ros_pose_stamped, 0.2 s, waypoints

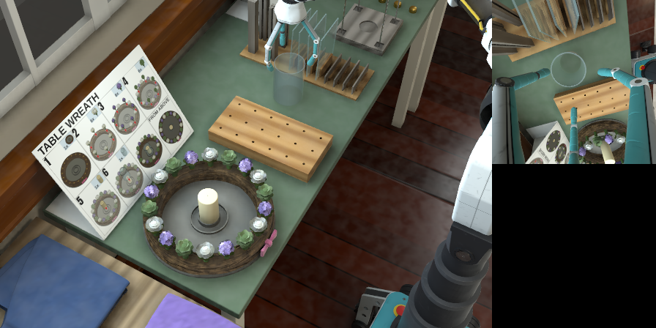R 643 -290 957, 0 1 -100, -69 72 0, 111, tips 0 -62 200, 54 31 200, -53 31 199. Base. Camera -1 936 2229, 33 -52 -78, -85 -53 -1
pose: {position: {x: 0.6434, y: -0.2897, z: 0.9567}, orientation: {x: -0.372, y: 0.928, z: 0.002, w: 0.001}}
gripper: {position: 0.1110}
thumb: {thumb_x: 0.0000, thumb_y: -0.0621, thumb_z: 0.1996}
index: {index_x: 0.0537, index_y: 0.0309, index_z: 0.1997}
middle: {middle_x: -0.0534, middle_y: 0.0308, middle_z: 0.1993}
base: {forward: 0.0000, left: 0.0000, turn_left: 0.000}

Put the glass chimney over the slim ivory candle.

pose: {position: {x: 0.6451, y: -0.3145, z: 0.9391}, orientation: {x: -0.380, y: 0.925, z: -0.001, w: 0.002}}
thumb: {thumb_x: 0.0000, thumb_y: -0.0623, thumb_z: 0.1996}
index: {index_x: 0.0536, index_y: 0.0307, index_z: 0.1996}
middle: {middle_x: -0.0537, middle_y: 0.0310, middle_z: 0.1993}
